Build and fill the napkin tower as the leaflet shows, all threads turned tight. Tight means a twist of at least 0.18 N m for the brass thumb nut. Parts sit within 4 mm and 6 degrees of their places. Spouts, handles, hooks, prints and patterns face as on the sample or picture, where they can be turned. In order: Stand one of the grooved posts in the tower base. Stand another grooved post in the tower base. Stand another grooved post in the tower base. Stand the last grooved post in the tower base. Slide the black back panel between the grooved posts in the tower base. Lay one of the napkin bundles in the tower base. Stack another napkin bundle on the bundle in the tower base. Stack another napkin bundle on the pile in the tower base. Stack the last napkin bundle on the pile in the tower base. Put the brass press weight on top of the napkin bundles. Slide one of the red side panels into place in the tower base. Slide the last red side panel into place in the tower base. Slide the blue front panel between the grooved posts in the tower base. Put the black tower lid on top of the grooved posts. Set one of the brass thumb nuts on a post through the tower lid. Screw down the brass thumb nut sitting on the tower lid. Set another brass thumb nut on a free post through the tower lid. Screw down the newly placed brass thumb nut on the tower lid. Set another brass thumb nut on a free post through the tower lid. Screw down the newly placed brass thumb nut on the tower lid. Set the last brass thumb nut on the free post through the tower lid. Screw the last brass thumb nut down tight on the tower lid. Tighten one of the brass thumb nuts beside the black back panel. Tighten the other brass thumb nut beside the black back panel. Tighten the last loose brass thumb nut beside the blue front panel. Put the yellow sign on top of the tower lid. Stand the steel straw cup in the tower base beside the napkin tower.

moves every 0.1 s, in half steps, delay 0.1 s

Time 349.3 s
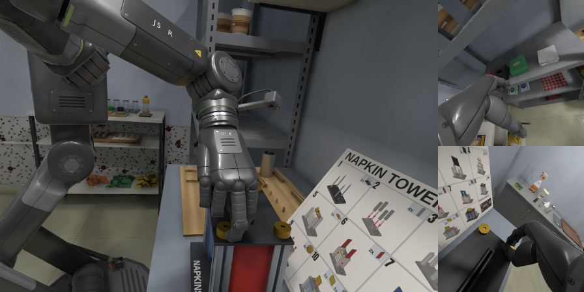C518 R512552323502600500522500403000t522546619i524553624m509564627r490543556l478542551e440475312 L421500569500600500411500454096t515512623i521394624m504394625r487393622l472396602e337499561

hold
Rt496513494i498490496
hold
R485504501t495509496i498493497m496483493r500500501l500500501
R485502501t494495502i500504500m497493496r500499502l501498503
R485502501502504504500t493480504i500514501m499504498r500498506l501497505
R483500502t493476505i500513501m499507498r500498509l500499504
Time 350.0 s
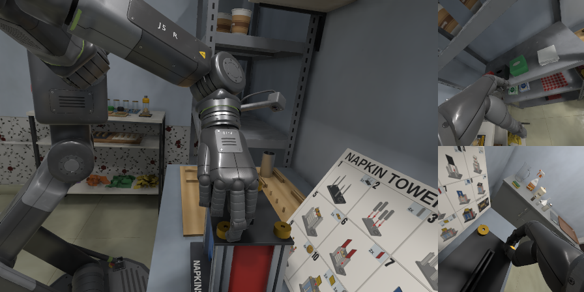C518 R512552323501600500521500402001t523545620i524557624m507566626r490541559l479540554e441476312 L421500569500600500411500454096t515512623i521394624m504394625r487393622l472396602e337499561

R486500503t490472505i500516501m499507499l500499503
R490500503499500503500t487474504i500508501
R501486502498498501500t495490500m499501500l501500502
R505470502500494500500t500501500l501500502
R515462504500486500500t502506500m500499500
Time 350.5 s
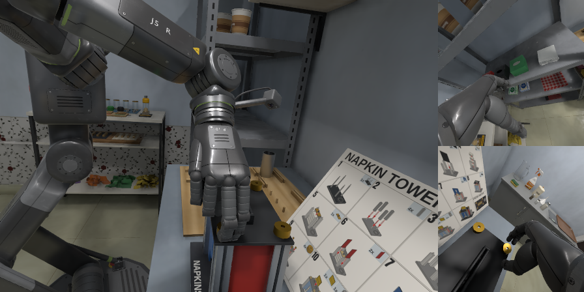C518 R509549323500600500522500402040t513517624i524572626m506572625r490540566l479539558e439475312 L420500569500600500411500454096t515512623i521394624m504394625r487393622l472396602e337499561

R527462505500474500500t502505500l500500502
R538470506500466500500
R547480506500462500500
R552486506500462500500
R553486507500462500500
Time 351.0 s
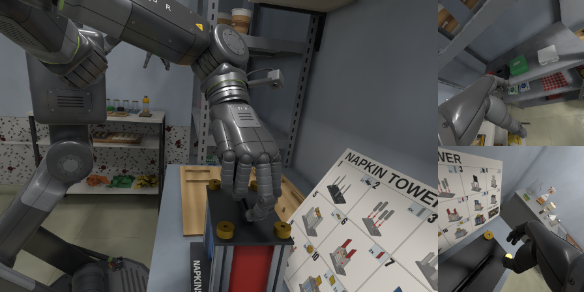C518 R518543324500600500546500411034t515522624i524572626m506571625r490540566l479539559e438474312 L420500569500600500411500453096t515512623i521394624m504394625r487393622l472396602e337499561

R550490506500462500500
R546496506500462500500
R538506506500462500500
R532516506500464500500
R522530505500466500500
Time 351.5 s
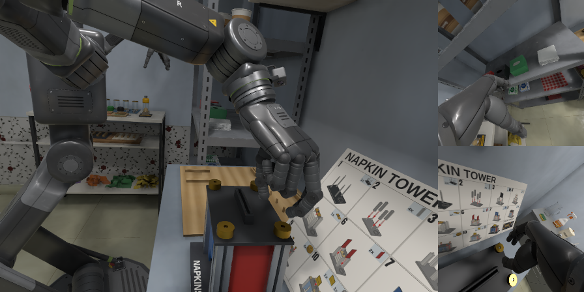C518 R530543326499600500575501434034t515522624i524572626m506571625r490540566l479539559e440477312 L420500569500600500411500453096t515512623i521394624m504394625r487393622l472396602e337499561

R514542502499472498500
R507544501499482498500
R504538503500492500500
R502526504
hold
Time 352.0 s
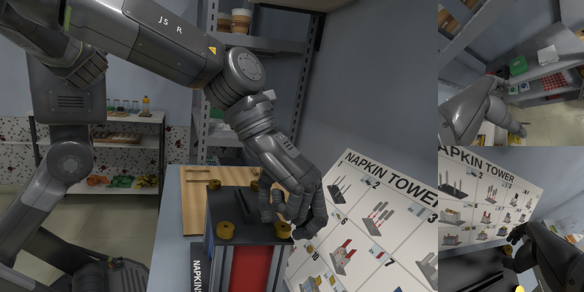C518 R532552326500600500584500446034t515522624i524572626m506571625r490540566l479539559e442478311 L420500569500600500411500454096t515512623i521394624m504394625r487393622l472396602e337499561

hold
R500498500
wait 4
R501498502
hold
hold
